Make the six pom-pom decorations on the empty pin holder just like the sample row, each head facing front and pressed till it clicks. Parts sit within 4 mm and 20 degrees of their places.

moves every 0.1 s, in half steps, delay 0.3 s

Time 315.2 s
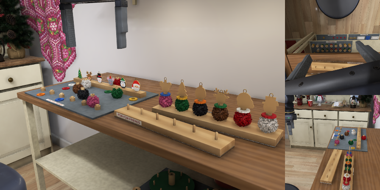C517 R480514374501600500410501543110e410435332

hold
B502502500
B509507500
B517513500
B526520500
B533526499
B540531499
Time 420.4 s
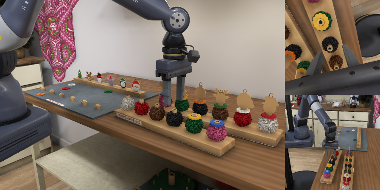C517 R523562429500600500430500429049e456456424

R411504569500496500500
R410502567
R410502567499498503500
R413504568499498503500
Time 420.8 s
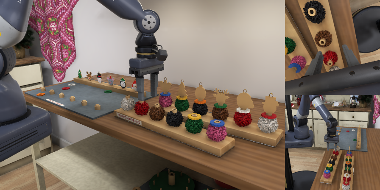C517 R506563442500600500431501427049e445448430

R415504568500496500500
R413504568
R414504566501498502500
R413506568501498502500
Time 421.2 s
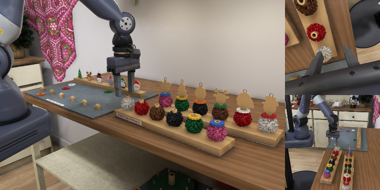C517 R485564459500600499433500426049e434443436

R413506568501496502500
R413506568
R415508568500498500500
R415510568500498500500
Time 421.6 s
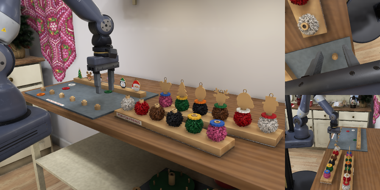C517 R465565474500600500435500424049e425441441

R414510569501496502500
R415508568
R415508568503498501500
R415508568503498501500
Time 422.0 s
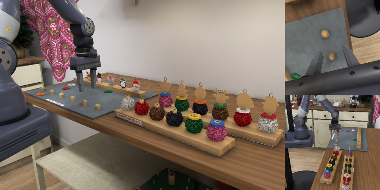C517 R446567488501600499436500423049e418441447

R414508569501496502500
R415508571
R415508571500498500500
R414510569500498500500
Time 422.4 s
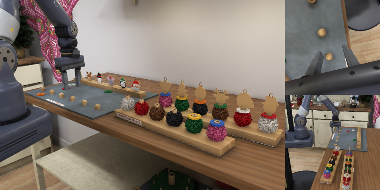C517 R427569503500600500438500421049e411442455

R414510569501496502500
R417508567
R420508565501498502500
R426508559
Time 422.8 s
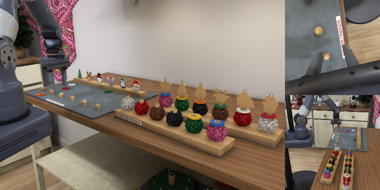C517 R408571518501600500440500420049e404446465

R436510552501498502500
R445512544
R456514535500498500500
R465514527500498500500
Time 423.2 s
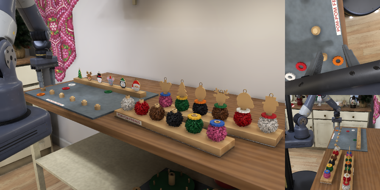C517 R392573530500600500441500419049e395451474

R476512518
R486510511
R493504504
hold
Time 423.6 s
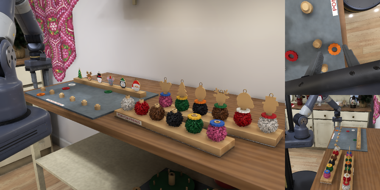C517 R381576539500600499442500418049e390457481

hold
hold
hold
hold
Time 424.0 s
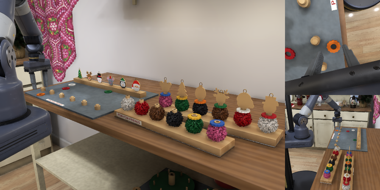C517 R380577540500600500442500418049e389458482

R503500498
R504498495
R504498495
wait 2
R496508498500492500500
R492520498500484500500
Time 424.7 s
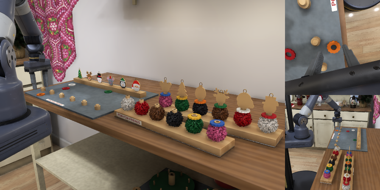C517 R380577540500600500442500418049e389458482

R494528499
R501532497500496500500
R501526497
R501518497
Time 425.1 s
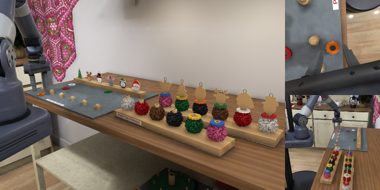C517 R379580540500600500448500415049e388459483

R501508497
hold
hold
R502498499501500502485
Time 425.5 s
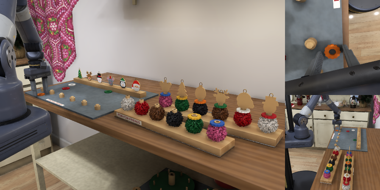C517 R379586540500600500449500414049e388462486

hold
hold
hold
hold
R501500497500500500495
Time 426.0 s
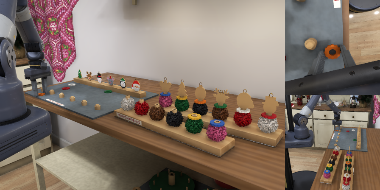C517 R379586540499600500449500414038e388462486

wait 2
R502480499
R503462498
R506454494
R513460487
R530472476500502500500
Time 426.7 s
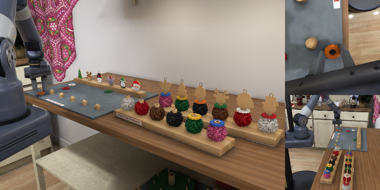C517 R379583540500600500449500414038e388462486

R550484463500504500500
R568488447500504500500
R579488438500504500500
R582488436500504500500
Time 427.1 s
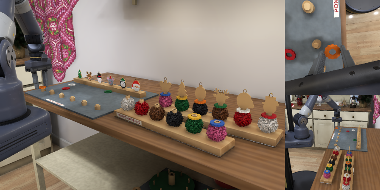C517 R382576537500600500448500415038e390456480

R586488434499504498500
R587488432499504498500
R586488434500504500500
R586488434500504500500
